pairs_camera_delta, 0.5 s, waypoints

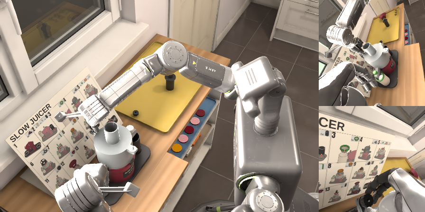R -225 71 1204, 0 67 74, -21 -72 66, 13, tips 11 31 123, 25 63 125, 6 55 123, -10 40 60, -21 40 54. L -148 226 882, 0 67 74, 7 74 -67, 32, tips 15 -23 124, 24 -70 125, 6 -70 125, -10 -40 66, -22 -39 59. Base. Camera 1957, 0 -68 -74

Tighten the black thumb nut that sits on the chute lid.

R: position x=-1 y=-1 z=+0 rotation rx=+0.3 ry=-15.5 rz=-16.6 grip=-12 thumb thumb_x=+11 thumb_y=+15 thumb_z=-4 index index_x=-2 index_y=-9 index_z=-3 middle middle_x=+0 middle_y=-1 middle_z=+0 ring ring_x=-1 ring_y=+2 ring_z=-3 little little_x=+0 little_y=+1 little_z=-2 | L: position x=+0 y=+0 z=+0 rotation rx=+0.1 ry=+0.0 rz=+0.0 grip=+1 thumb thumb_x=+0 thumb_y=+0 thumb_z=+0 index index_x=+0 index_y=+0 index_z=+0 ring ring_x=+0 ring_y=+0 ring_z=+0 little little_x=+1 little_y=+0 little_z=-1 | base forward=+0 left=+0 turn_left=+0.0
